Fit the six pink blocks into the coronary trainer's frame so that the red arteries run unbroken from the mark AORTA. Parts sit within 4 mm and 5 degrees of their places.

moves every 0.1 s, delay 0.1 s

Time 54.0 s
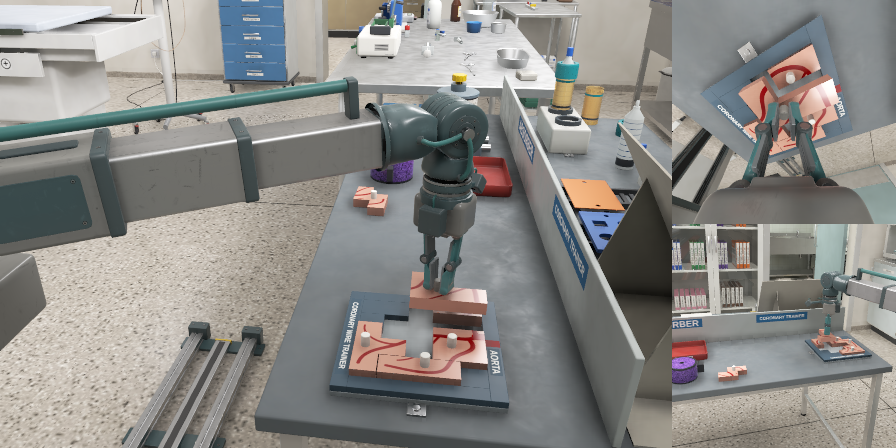C526 R536611432500600500582500443012e512556425

R500514500
R500511500
R500507500
hold
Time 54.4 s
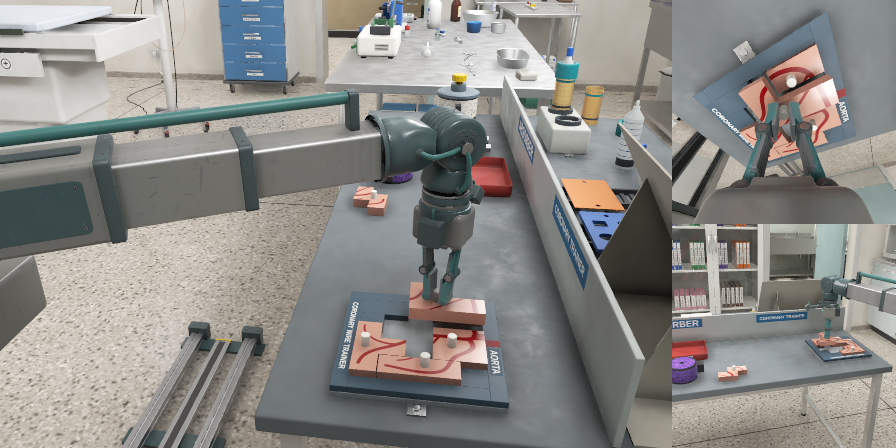C526 R536616432500600500582500443012e512559425

hold
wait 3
R500501500
hold
R500502500
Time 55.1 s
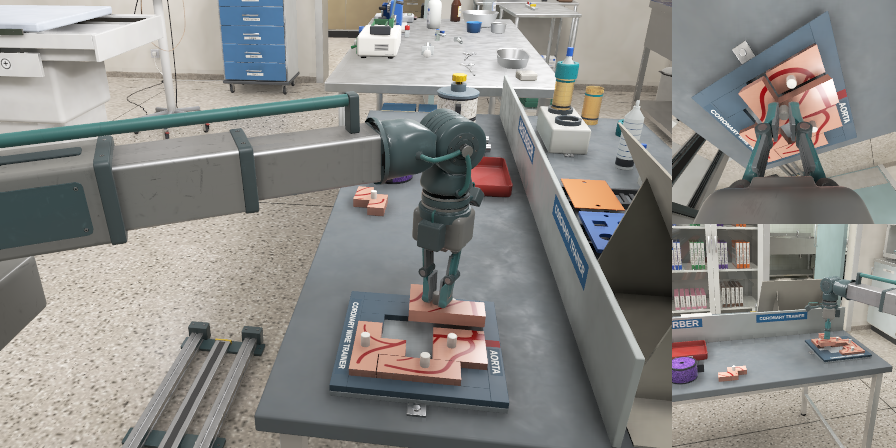C526 R536616432500600500582500443012e512560425

R500503500
R500504500
R500506500
R500506500
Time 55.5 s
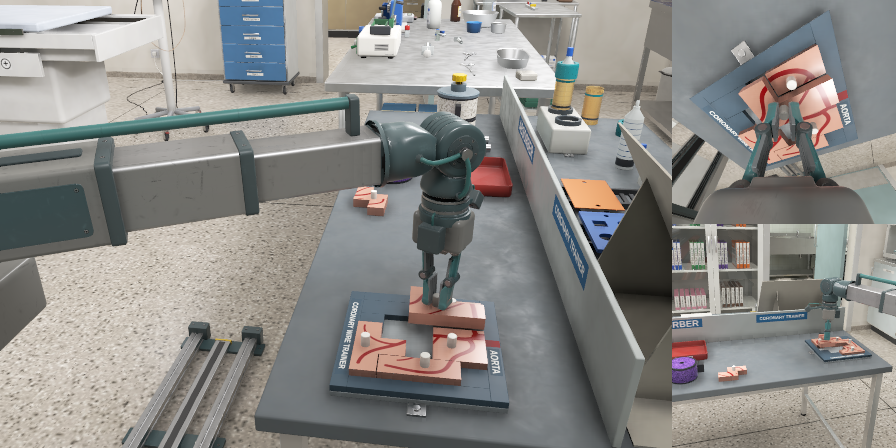C526 R536617432500600500582500443012e512561425

R500507500
R500506500
R500506500
R500506500
